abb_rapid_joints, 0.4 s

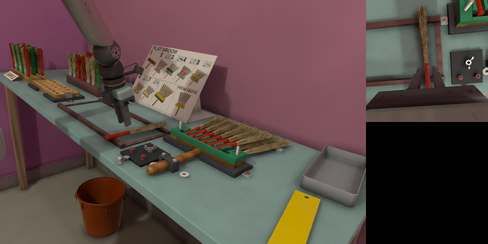R joints -28 28 11 118 -16 19 14, 437 305 68, 20 16 -97, 61 -79 0, 25. Torso joints 535. Camera 513 -521 373, 13 93 -34, 99 -11 8
MoveAbsJ [-28.1,28.5,11.2,118.3,-15.7,19.2,13.6], vmax, fine, tool0;
g_MoveTo 25.4;
Set_torso [534.7];

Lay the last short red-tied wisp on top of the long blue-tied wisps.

MoveAbsJ [-29.6,31.3,9.6,118.1,-16.6,16.6,14.7], vmax, fine, tool0;
